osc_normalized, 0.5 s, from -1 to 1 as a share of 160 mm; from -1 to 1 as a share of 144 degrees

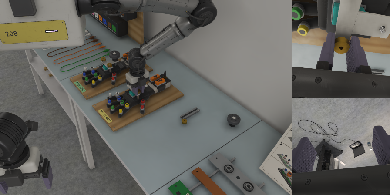R 518 13 336, 0 0 -100, 0 100 0, 94. L -78 337 95, 0 0 -100, -47 88 0, 23. Base. Camera 936 260 958, -74 8 -67, 12 99 -1

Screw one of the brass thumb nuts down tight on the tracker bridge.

[0.000, 0.000, 0.000, 0.000, 0.000, 0.000, -1.00, 0.001, 0.005, 0.000, 0.000, 0.000, -0.433, 1.00, 0.000, 0.000, 0.000]
